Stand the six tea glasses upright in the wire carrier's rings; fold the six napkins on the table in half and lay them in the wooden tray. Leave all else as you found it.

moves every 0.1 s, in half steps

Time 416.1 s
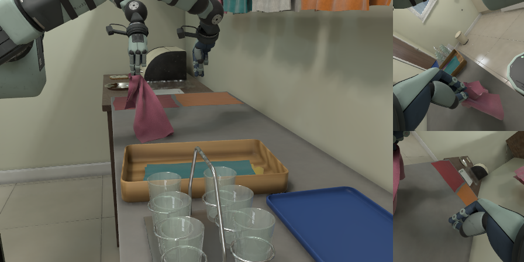C517 R501540535500600500480500598000t512539601i521539605m503541605r492535551e462473459 L455540527499600500480500598000t514470603i520461604m505466603r491464547e401453582

hold
hold
hold
R498504496 L498506496
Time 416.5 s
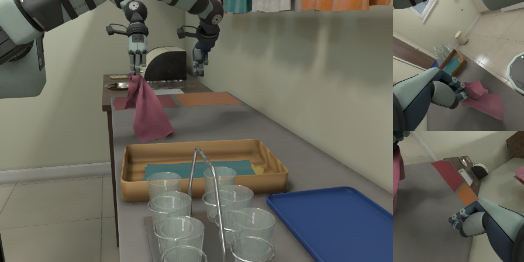C517 R501540535500600500480500598000t512539601i521539605m503541605r492535551e462473459 L455540528499600500480500598000t514470603i520461604m505466603r491464547e401453582

R496512495 L496514495
R494520494 L494522494
R494526491 L494528491
R494534487 L491536488
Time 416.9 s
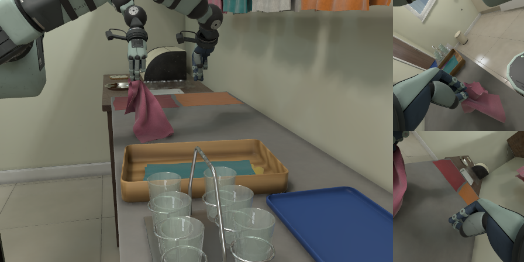C517 R501544535500600500480500598000t512539601i521540605m503541605r492535551e462474458 L454544527500600500480500598000t514470603i520461604m505466603r491464547e403454581

R494538482 L492542483
R498540476 L496542476
R502538471 L500538469
R502536466 L502536466499498497500
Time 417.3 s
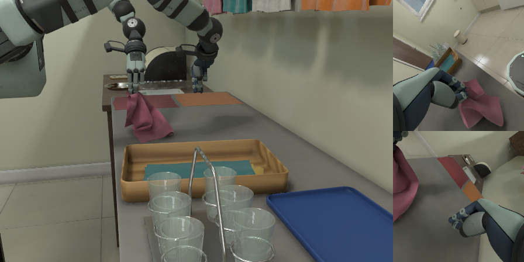C517 R501553530500600500480500598000t512539601i522540605m503541605r492535551e464477456 L454554522499600500480500598000t514470603i520461604m505466603r491464547e410458579

R504534463 L505534465
R503534464 L506534464500500500500
R506532464 L506532464
R506532464500498500500 L504532463
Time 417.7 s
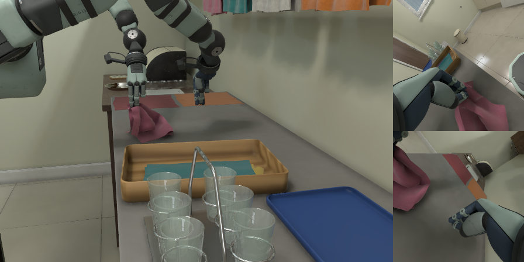C517 R502560523500600500480500598000t512539601i522540605m503541605r492535551e466479452 L455560515500600500480500598000t514470603i520461604m505466603r491464547e418462574

R506530464i500501501m500502501 L504532463
R504532463 L504530463
R505530461 L505530461
R505530461 L505530461
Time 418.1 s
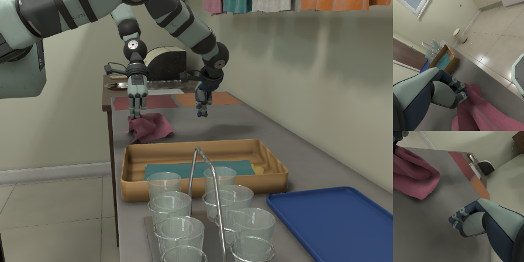C517 R504568514500600500479500598000t512539601i522541605m503541605r492535551e467482447 L457568506500600500480500598000t514470603i520461604m505466603r491464547e425467567

R504530463 L504530463
R505530461i500499500 L505528461498500499500
R505526461 L505528461
R506526459i499499500 L505526461
